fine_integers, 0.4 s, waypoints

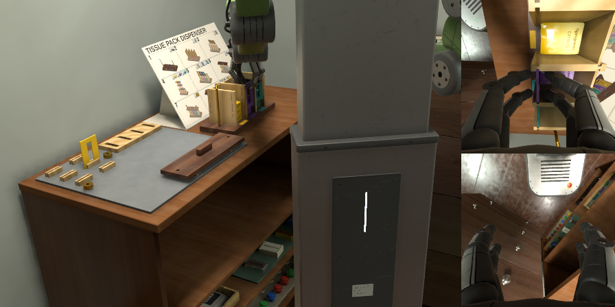R 261 -143 150, 0 0 -100, 0 100 0, 126, tips 18 -74 147, 18 74 147, -18 74 147, -18 -74 147. L 585 198 133, 0 -2 -100, 55 84 -2, 19, tips 18 17 147, 18 -18 147, -18 -16 147, -18 18 147. Base. Camera -1165 267 672, 91 0 -41, -3 -100 -7
26093,-14328,14963,43,31408,-16,12610,1842,-7384,14667,1842,7367,14673,-1842,7367,14673,-1842,-7365,14673,58487,19773,13292,8997,30069,-315,1851,1847,1680,14657,1842,-1771,14662,-1842,-1633,14669,-1842,1775,14656,0,0,0

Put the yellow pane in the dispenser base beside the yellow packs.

26091,-14284,14963,78,31438,-6,12610,1842,-7381,14669,1842,7362,14674,-1842,7362,14674,-1842,-7362,14675,57786,21002,16954,8934,30141,-217,1762,1847,1753,14646,1842,-1742,14657,-1842,-1708,14662,-1842,1759,14685,25,-36,5
